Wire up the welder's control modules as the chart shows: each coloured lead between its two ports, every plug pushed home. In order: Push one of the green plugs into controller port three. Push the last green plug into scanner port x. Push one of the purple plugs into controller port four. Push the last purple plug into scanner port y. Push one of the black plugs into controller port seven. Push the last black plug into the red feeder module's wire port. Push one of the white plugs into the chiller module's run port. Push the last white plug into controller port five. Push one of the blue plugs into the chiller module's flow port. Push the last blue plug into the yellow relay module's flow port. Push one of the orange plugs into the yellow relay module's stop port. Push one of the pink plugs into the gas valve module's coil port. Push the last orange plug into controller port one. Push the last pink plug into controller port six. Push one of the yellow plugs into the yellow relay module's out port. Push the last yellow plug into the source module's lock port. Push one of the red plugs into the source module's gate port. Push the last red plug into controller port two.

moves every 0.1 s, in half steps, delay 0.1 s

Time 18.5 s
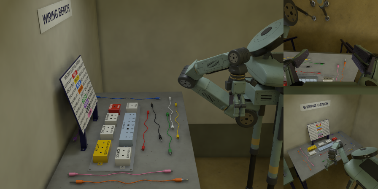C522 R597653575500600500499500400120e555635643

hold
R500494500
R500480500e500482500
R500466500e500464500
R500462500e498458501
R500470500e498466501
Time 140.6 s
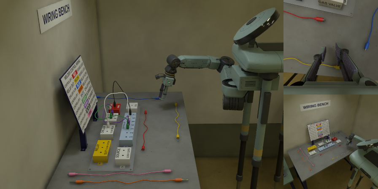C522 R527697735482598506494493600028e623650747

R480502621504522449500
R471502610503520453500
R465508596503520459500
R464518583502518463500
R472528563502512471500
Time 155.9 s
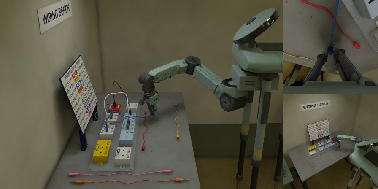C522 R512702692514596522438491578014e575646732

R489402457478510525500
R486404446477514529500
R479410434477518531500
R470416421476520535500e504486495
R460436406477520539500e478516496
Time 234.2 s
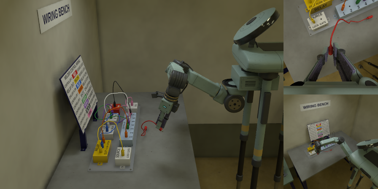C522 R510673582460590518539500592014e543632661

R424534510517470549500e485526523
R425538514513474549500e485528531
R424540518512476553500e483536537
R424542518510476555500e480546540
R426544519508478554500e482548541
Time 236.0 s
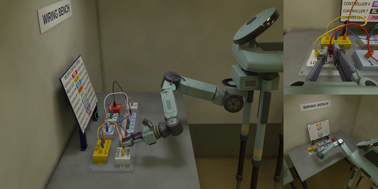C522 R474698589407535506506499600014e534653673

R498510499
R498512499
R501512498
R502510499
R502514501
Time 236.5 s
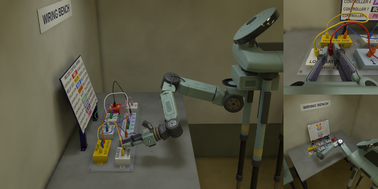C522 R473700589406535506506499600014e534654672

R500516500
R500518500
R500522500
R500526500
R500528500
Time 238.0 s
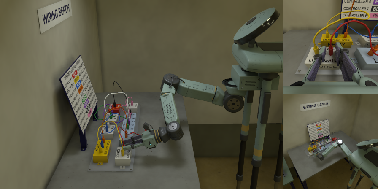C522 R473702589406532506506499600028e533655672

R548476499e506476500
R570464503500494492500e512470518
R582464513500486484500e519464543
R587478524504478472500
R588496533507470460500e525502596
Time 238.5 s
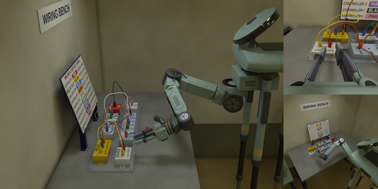C522 R490695591409540499498499600028e536649677

R591504540508466457500e524530607
R588504543510464457500e530528600
R578504549514464458500e539516590
R565504556518466457500e541514582
R549506568520466458500
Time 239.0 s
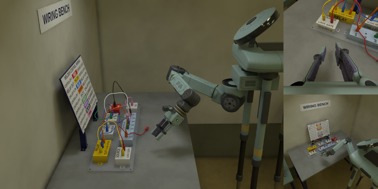C522 R514696603435573480466495594028e544652703

R534504578522466460500
R521504589525466461500
R512504597529466463500e542500549
R500504596531466465500
R489502590534466468500
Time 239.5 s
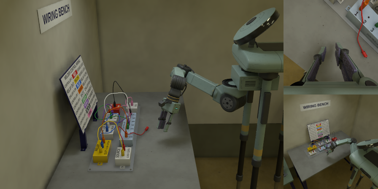C522 R521697626471595485436492576028e556656721

R472502586535466470500
R457502579537468473500
R441500575540468476500e478466461
R428502571543468479500e472462451
R431512560540470484500
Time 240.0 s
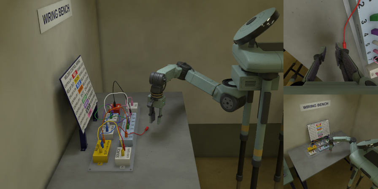C522 R508697650499598518412490546028e554650716

R440526550534474489500
R464538531520486495500e488490478
R486542513e500484492
R498526501e503488497
R500508500
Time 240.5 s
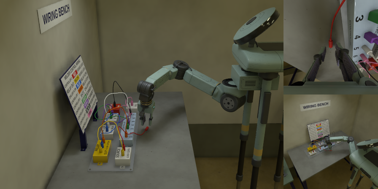C522 R500706657501594533407489534028e551647710

hold
hold
hold
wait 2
R498518501507498498500
R496536501510498494500
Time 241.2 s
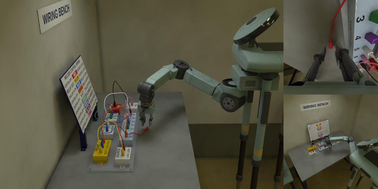C522 R499707657501594535406489533028e551647710

R494540500507500496500
R496532501502500499472
R500518500
hold
hold
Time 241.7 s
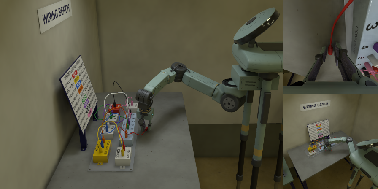C522 R498714657503593538406489533015e548650708

hold
R500502500
hold
hold
R500472500494500500500
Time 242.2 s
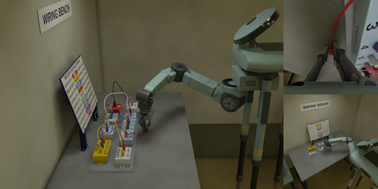C522 R498714657503593538406489533014e548650708

R501440498483500501500
R499416496474506505500
R498410493469516508500
R499414489464524511500
R497420487463530514500
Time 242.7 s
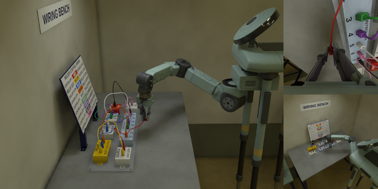C522 R498695656500599517409493542014e554645714

R497424487466532517500
R496424486467532522500
R497422487466534524500
R497422489468534526500
R494422484469534531500e531512531
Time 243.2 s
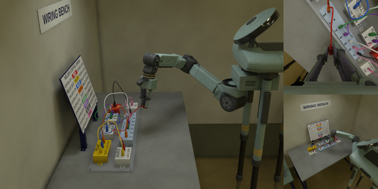C522 R497673652480597487428495570014e565642723

R493428479470534531500e518522526
R492438471472538534500e519508520
R491454458475538537500
R489488449478538540500e507504506
R488522447480538540500e487522501
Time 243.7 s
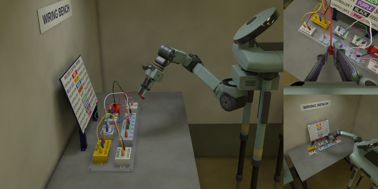C522 R495657642440577478462497592014e572643729

R488550455484538543500e486516498
R491566466488538544500e482502489
R492580477491538545500e457518475
R483586485492536542500e430542460
R461588489495526532500
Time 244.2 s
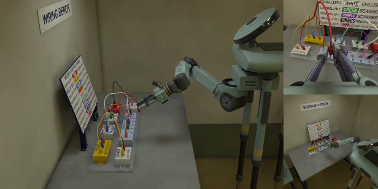C522 R492673634412547495494499600014e566647726

R445584495498518520500e447526458
R439572502e468518472
R445562503e480526488
R459554505e486528492
R476546504
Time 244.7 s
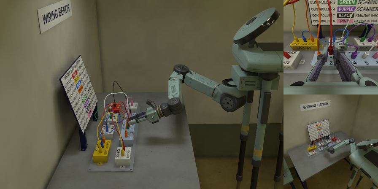C522 R477695633407535505506501600014e553657717

R491526504
R498508501
hold
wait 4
R500502500
R498506499
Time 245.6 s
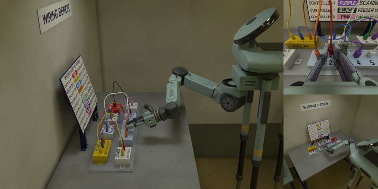C522 R476698633407536505505501600014e552659717

R498510499
R500510500
R500510500
R500512500
R499514502
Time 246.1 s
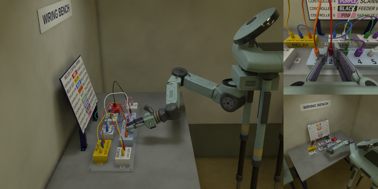C522 R476700633407536505505501600014e551661717

R499516502
R499518502
R498522499
R498526499
R498528501
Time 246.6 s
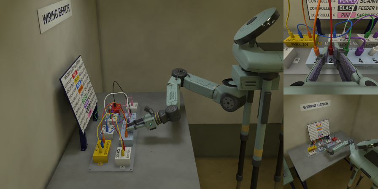C522 R476701633406534505506501600014e551662717

R499524502
hold
hold
R499514502499500498500
R499504502500500500514
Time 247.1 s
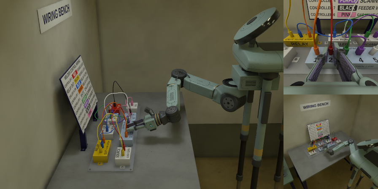C522 R476702633406533505505500600014e551663717

R499502502e501490496
Re502492501
hold
hold
hold
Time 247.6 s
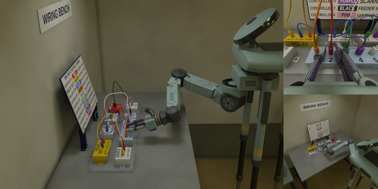C522 R476702633406532505505500600027e551662717

R502500501
R523488500
R551472498
R569452497500500494500
R578436495500500484500e521452506
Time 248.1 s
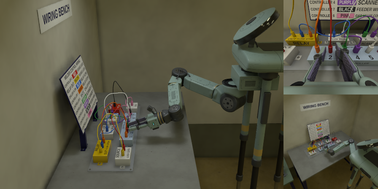C522 R484698633406533505505500600028e553659718

R587426495500502469500e524442505
R591422494499502458522e522450502
R587426493498500456500e517460499
R583432494497500458500
R564448495499500468500
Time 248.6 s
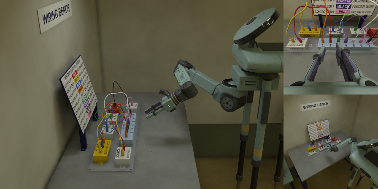C522 R505680632419559505506500600035e558648719

R545464496500500477500
R523480498
R507494498499500496500
hold
R498500499
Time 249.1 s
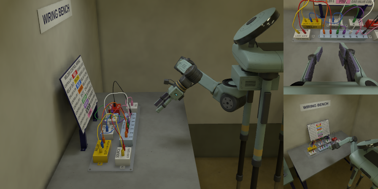C522 R516672631431572504505500600050e559644718

hold
hold
hold
hold
hold
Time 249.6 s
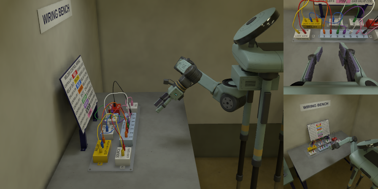C522 R516671631431572504505500600050e559644718

hold
hold
hold
hold
hold
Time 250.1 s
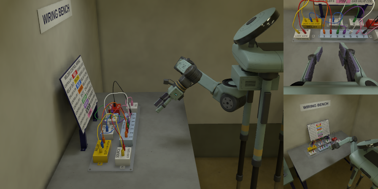C522 R516671631431572504505500600050e559644718

done
